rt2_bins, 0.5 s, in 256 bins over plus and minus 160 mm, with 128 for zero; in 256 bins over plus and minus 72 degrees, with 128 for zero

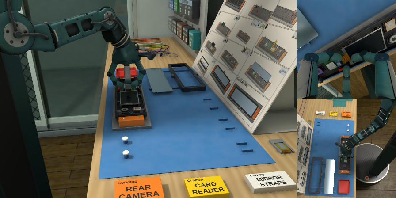R 199 288 45, 2 -3 -100, -50 -87 2, 29, tips 0 -23 136, 20 11 136, -20 12 136. Base. Camera 594 -423 370, -37 83 -41, 92 40 -2

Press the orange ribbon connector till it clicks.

0 126 133 130 131 130 128 230 128 132 128 124 126 128 132 126 128 128 128 128
